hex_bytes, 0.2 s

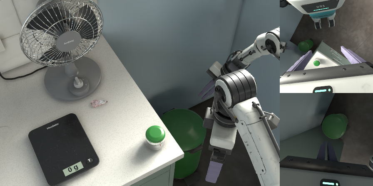R 239 1308 955, -48 88 0, 71 38 -59, 9. L 165 819 424, 0 100 0, -28 0 -96, 128. Camera 1974, -2 80 60, 100 3 0

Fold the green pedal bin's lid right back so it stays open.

86B92F9B584A749647FFF8008018008008007FF000
